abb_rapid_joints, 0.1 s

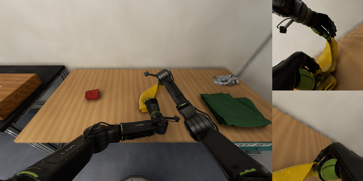R joints 54 8 -31 59 -2 -67 43, 718 -184 902, 20 -7 -98, 93 -31 21, 0, tips 17 45 122, 20 58 125, 2 48 127, -13 47 122, -27 49 109. L joints 49 -7 -87 68 -27 -84 95, 559 -107 844, 61 9 -79, -78 -11 -62, 2, tips 17 -44 120, 21 -61 125, 4 -61 124, -12 -59 122, -28 -60 109. Torso joints 430. Base. Head 0 43. Camera 107 -1 1404, 73 0 -68, 0 -100 0
T_ROB_R: MoveAbsJ [53.8,7.7,-30.9,58.9,-2.4,-67.4,43.2], vmax, fine, tool0;
T_ROB_R: g_MoveTo 0.0;
T_ROB_R: Set_thumb [17.0,44.6,122.2];
T_ROB_R: Set_index [19.5,58.0,124.8];
T_ROB_R: Set_middle [1.8,48.3,126.5];
T_ROB_R: Set_ring [-12.9,47.2,122.0];
T_ROB_R: Set_little [-27.1,49.0,109.4];
T_ROB_L: MoveAbsJ [48.9,-7.4,-86.8,68.5,-26.9,-83.8,95.3], vmax, fine, tool0;
T_ROB_L: g_MoveTo 1.8;
T_ROB_L: Set_thumb [16.9,-44.1,120.5];
T_ROB_L: Set_index [20.9,-60.9,124.7];
T_ROB_L: Set_middle [3.8,-60.9,124.2];
T_ROB_L: Set_ring [-12.3,-58.5,122.1];
T_ROB_L: Set_little [-27.8,-60.2,109.3];
Set_torso [429.8];
Set_base [0.0,0.0,0.0];
Set_head [-0.1,43.0];

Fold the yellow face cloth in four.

T_ROB_R: Set_thumb [19.3,67.9,110.3];
T_ROB_R: Set_index [19.6,43.0,118.8];
T_ROB_R: Set_middle [4.8,38.7,120.2];
T_ROB_R: Set_ring [-12.9,48.0,122.0];
T_ROB_R: Set_little [-27.2,48.9,109.4];
T_ROB_L: MoveAbsJ [48.8,-7.4,-86.9,68.5,-27.0,-83.9,95.4], vmax, fine, tool0;
T_ROB_L: g_MoveTo 0.0;
T_ROB_L: Set_thumb [17.9,-61.6,112.5];
T_ROB_L: Set_index [19.9,-46.5,119.8];
T_ROB_L: Set_middle [4.4,-54.7,122.3];
T_ROB_L: Set_ring [-12.3,-56.7,121.6];
T_ROB_L: Set_little [-27.7,-59.2,109.3];
Set_base [0.1,-0.1,0.0];
